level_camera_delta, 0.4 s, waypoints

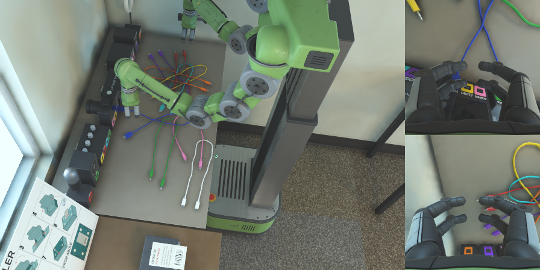R 29 1265 1417, 0 100 0, -12 0 -99, 21, tips 18 -18 131, 18 18 131, -18 18 131, -18 -18 131. L -194 1279 971, -1 100 2, 20 2 -98, 17, tips 19 17 131, 18 -16 130, -18 -17 131, -18 17 131. Base. Camera 1337, 6 82 56, 100 -8 0

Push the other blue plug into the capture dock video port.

R500500500500500500499t500500500i500500499m500500499r500500499 L519509446498447498501t500500500i500500500m500500500r500500500
